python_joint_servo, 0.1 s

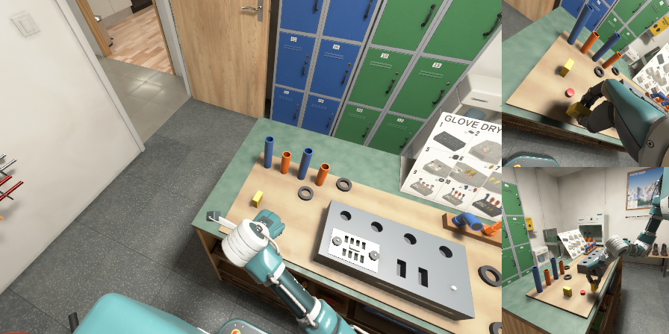R joints 15 6 -66 109 -20 -100 71, 371 103 84, 0 0 -100, 99 -16 0, 15, tips 15 31 124, 23 60 125, 7 60 125, -10 40 62, -21 39 56. Torso joints 878. Base. Camera 121 29 732, 57 25 -79, 40 -92 0
arm.servo_j([0.267, 0.108, -1.154, 1.905, -0.346, -1.737, 1.237])
arm.gripper.move(0.015)
arm.move_thumb(0.015, 0.031, 0.124)
arm.move_index(0.023, 0.060, 0.125)
arm.move_middle(0.007, 0.060, 0.125)
arm.move_ring(-0.010, 0.040, 0.062)
arm.move_little(-0.021, 0.039, 0.056)
torso.move(0.878)
base.move(0.000, 0.000, 0.000)

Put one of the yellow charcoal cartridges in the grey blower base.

arm.servo_j([0.307, 0.161, -1.108, 2.073, -0.262, -1.810, 1.116])
arm.gripper.move(0.001)
arm.move_thumb(0.017, 0.050, 0.117)
arm.move_index(0.022, 0.050, 0.121)
arm.move_middle(0.006, 0.049, 0.121)
arm.move_ring(-0.010, 0.040, 0.059)
arm.move_little(-0.020, 0.039, 0.054)
